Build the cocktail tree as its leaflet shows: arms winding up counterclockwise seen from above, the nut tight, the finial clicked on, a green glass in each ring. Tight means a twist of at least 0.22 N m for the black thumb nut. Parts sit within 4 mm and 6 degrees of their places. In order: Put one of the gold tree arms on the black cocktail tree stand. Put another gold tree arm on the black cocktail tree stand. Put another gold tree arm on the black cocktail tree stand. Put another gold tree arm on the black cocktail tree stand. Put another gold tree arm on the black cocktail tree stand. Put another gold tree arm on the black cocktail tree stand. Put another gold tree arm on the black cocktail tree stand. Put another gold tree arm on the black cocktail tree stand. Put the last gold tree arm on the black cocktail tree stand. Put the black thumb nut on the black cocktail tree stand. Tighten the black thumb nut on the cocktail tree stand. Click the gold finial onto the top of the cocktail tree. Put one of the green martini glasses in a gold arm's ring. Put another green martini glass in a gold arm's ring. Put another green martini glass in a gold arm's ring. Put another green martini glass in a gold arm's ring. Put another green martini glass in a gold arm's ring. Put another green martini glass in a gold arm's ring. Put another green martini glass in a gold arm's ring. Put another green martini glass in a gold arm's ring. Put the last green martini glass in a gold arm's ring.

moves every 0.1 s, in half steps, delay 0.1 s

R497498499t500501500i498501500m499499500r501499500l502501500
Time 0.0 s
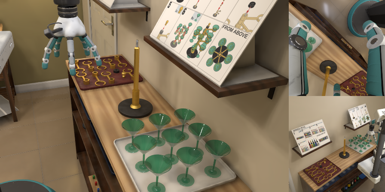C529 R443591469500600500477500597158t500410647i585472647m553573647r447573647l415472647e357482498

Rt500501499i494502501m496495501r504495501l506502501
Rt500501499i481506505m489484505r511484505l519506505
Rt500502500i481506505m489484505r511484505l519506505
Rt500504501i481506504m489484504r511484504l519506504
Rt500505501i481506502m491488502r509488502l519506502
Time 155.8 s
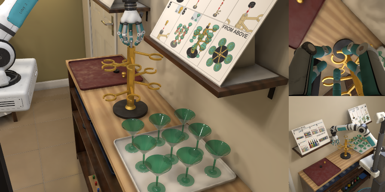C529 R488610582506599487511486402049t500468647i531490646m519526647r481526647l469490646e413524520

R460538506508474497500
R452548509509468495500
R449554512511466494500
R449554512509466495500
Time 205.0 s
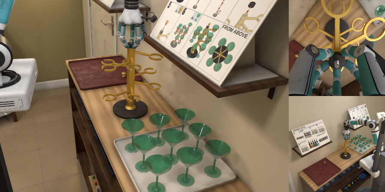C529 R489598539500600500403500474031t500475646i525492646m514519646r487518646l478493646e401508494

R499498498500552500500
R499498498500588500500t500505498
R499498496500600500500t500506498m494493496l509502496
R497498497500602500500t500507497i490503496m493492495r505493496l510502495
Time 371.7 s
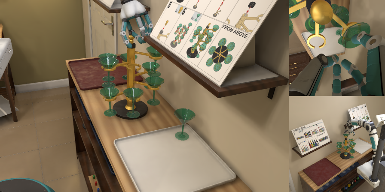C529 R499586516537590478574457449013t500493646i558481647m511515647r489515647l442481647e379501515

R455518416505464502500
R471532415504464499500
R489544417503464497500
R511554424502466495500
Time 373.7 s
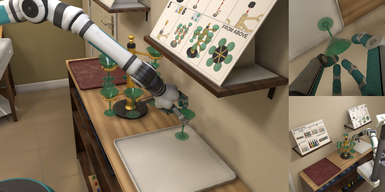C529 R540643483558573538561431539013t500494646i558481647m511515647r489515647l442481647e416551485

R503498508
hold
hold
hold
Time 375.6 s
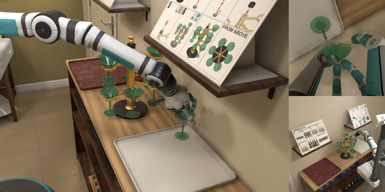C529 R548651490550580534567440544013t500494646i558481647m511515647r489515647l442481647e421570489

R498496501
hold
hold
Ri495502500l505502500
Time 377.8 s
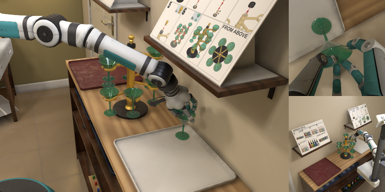C529 R548651490549581533567441545013t500494645i544486647m511515647r489515647l456485647e422571490

R483478494
R470476488
R458484485
R460488485
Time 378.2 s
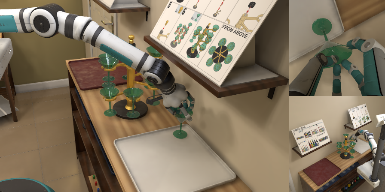C529 R544648488549581533567441545013t500494645i544486647m511515647r489515647l456485647e420563489

R468494488
R483496494
hold
hold
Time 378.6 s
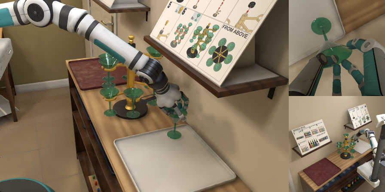C529 R539647486549581533567441545013t500494645i544486647m511515647r489515647l456485647e418554488

hold
hold
R482484498
R464468496
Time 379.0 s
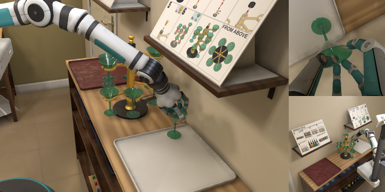C529 R539647486549581533567441545013t500494645i544486647m511515647r489515647l456485647e418554488

R447448494
R435438492
R429430492
R427428492
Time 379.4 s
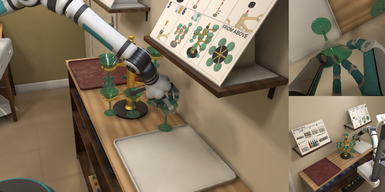C529 R527636485549581533567441544013t500494645i544486647m511515647r489515647l456485647e411537488

R430426496
R434424499501500502500
R435422502499502503500
R436422511496504501500
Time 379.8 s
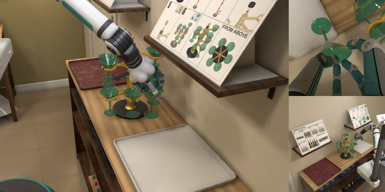C529 R512620484550581532567441544013t500494645i544486647m511515647r489515647l456485647e398519489

R435424521494506502500
R434428530491504503500
R432438542485502501500
R429450551480502499500
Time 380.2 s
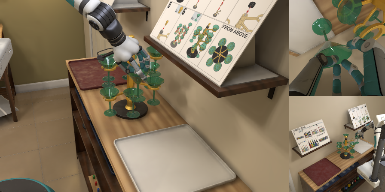C529 R498604489550583526570444545013t500494645i544486647m511515647r489515647l456485647e383504495

R426466561476500494500
R428476566476496492500
R438482565476496492500
R455488557478496493500
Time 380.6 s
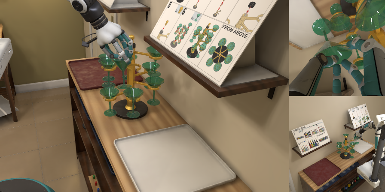C529 R485598501554583513567449554013t500494645i544486647m511515647r489515647l456485647e364494504

R488494538486498497500
R517496517496498499500
R520498503
hold
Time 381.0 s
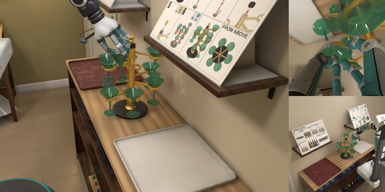C529 R482597510556583505564453560013t500494645i544486647m511515647r489515647l456485647e359493508

hold
hold
R497498499
hold
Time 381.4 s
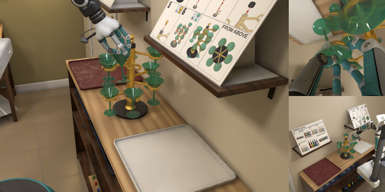C529 R482597510556583505564453560013t500494645i544486647m511515647r489515647l456485647e359493507

R501500497
R499500496
hold
hold
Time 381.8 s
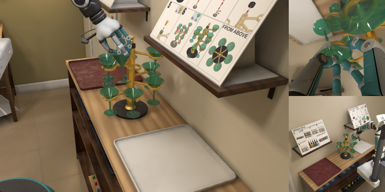C529 R483597510556583505564453560013t500494645i544486647m511515647r489515647l456485647e360493507

hold
R512498493499500498500
R528500488
R535500485
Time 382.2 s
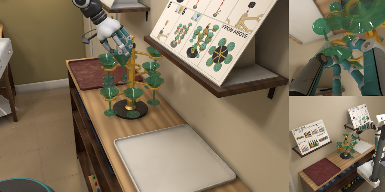C529 R485597509557582505564452560013t500494645i544486647m511515647r489515647l456485647e361493507

R538498486
R533498498497500499500
R525498510500500500500
R515496518505502502500
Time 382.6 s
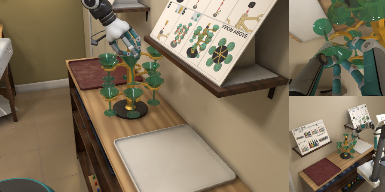C529 R493597508557582505564453561013t500494645i544486647m511515647r489515647l456485647e368496507

R506496517511500507500
R504496511521500511500
R506496504527500516500
R508500499528500518500
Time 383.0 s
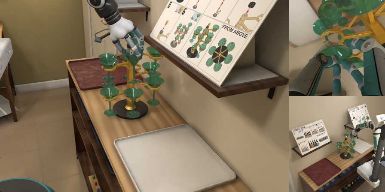C529 R495597511551585514568451555013t500494645i544486647m511515647r489515647l456485647e371497507

R506508500523500517500
R502516499514500510500
R496520499
R493514498502498499500
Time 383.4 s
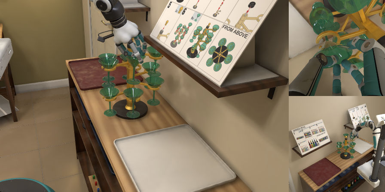C529 R496600512542587526572450548013t500494645i544486647m511515647r489515647l456485647e378500504

hold
hold
hold
R497504499
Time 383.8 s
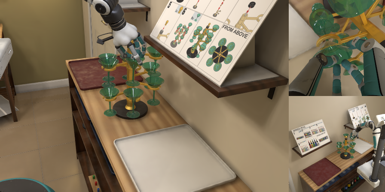C529 R496601512542586527572450548013t500494645i544486647m511515647r489515647l456485647e378501504

R497512499
R497514499
R497510499
R497504499
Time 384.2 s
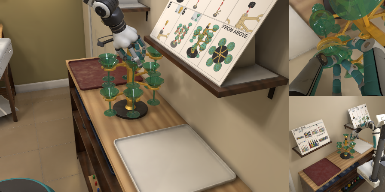C529 R496604512542586527572450548013t500494645i544486647m511515647r489515647l456485647e379501504

R497500499
hold
hold
Ri506498501l494498501
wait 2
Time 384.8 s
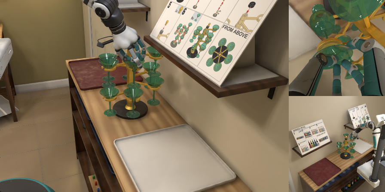C529 R496605512542586527572450548013t500494645i545485647m511515647r489515647l456485647e380502504

Ri505498500l495498500
Ri504499500l496499500
Rl496499500
Ri503499499l496499499
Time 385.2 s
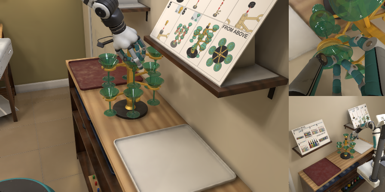C529 R496605512542586527572450548013t500494645i551483648m511515647r489515647l449483648e380502504

Ri503499499
Ri503499499l497499499
Ri504499500l496499500
Ri504499500l496499500
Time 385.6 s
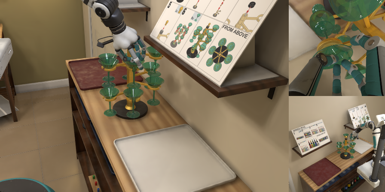C529 R496605512542586527572450548013t500494645i554482647m511515647r489515647l446482647e380502504

hold
R497496497
R492482495
R487468492
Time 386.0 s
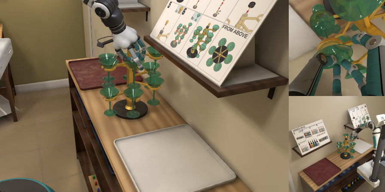C529 R495604512542586527572450548013t500493645i558481647m511515647r489515647l442481647e379501503

R481464488
R477470485
R483482489
R492494496501500502500
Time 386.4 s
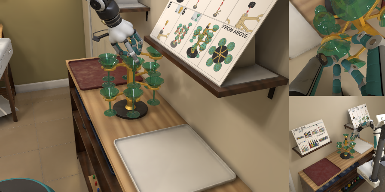C529 R492598509543586527572450548013t500493645i558481647m511515647r489515647l442481647e374499503

hold
hold
R482486496t500490501i482506501m505506499r495506499l518506501
R464472494t500479501i470510500m507509500r493509500l530510500
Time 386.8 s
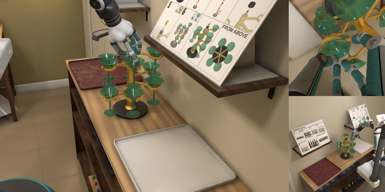C529 R491597509542587527572450548013t500493645i558481647m511515647r489515647l442481647e374499503

R448454485t500479500i476508499m508511500r492511500l523508499
R441446477t500479500i490503498m508511500r492511500l509503498
R451454475t500484501i503499499m507510500r493510500l497499499
R466470483t500486501i509497500m507510500r493510500l492497500
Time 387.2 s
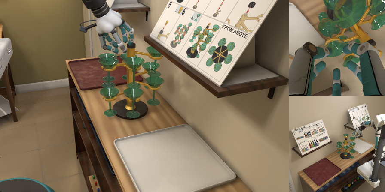C529 R480587506542586527572450548050t500468646i533489647m520527646r480527646l466489647e362494504

R485484488t500488500i511496500m507510500r493510500l490497500
R494494496t500488500i511496500m507510500r493510500l489496500
Rt500488500i511496500m507510500r493510500l489496500
Ri509497500l491497500
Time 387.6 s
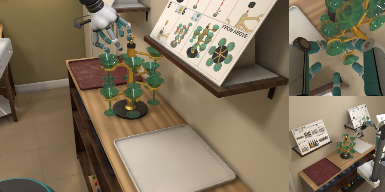C529 R477585504542587527572450548080t500452647i545485647m528539647r472538646l455485647e358492504

Rr497505500
Rm502502500
Ri501500500
hold
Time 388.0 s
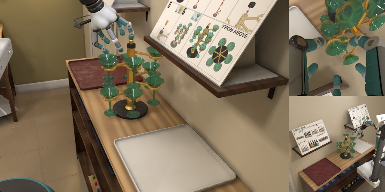C529 R477585504542587527572450548093t500446647i552483647m532544647r468544646l448483647e358492504

hold
hold
hold
hold
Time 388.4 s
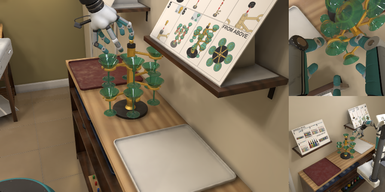C529 R477585504542587527572450548093t500445647i552483647m532544647r468544646l448483647e358492504

hold
hold
hold
hold
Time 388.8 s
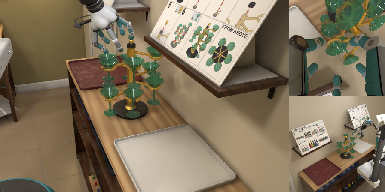C529 R477585504542587527572450548093t500445647i552483647m532544647r468544646l448483647e358492504

done
